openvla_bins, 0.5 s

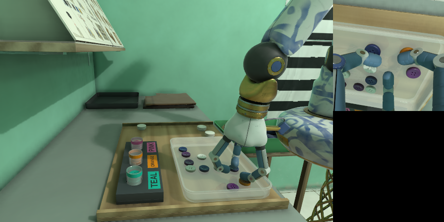R 157 141 477, -10 92 38, -32 33 -89, 26, tips 0 -20 133, 20 12 135, -18 10 132. Base. Camera 1092, 2 -96 -28

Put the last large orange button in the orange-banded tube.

132 116 119 119 140 118 44 128 128 128 125 127 126 128 128 128 128 128 128
